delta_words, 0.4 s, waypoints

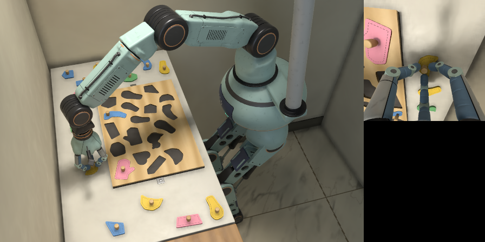R -298 1076 788, 1 100 0, -99 1 17, 21, tips 0 -18 147, 16 9 146, -16 9 146. Base. Camera 1103, 0 74 67, 100 0 0

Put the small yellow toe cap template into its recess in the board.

R down 4 tipaway 0 close 14t500508500i494496500m506497500
